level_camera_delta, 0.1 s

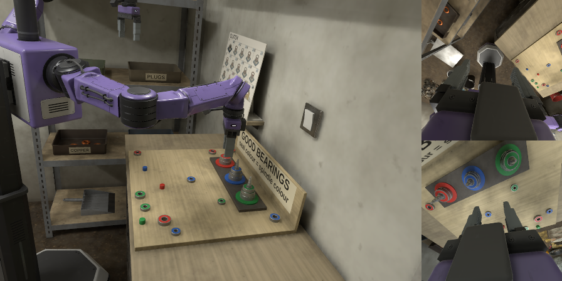R 107 447 955, 1 100 0, 4 0 -100, 52. L -349 165 1440, 0 100 0, 78 0 -63, 94. Base. Camera 1481, 4 40 91, 99 -11 0

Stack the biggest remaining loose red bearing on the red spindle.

R459519452500499501500 L500500500500500500500
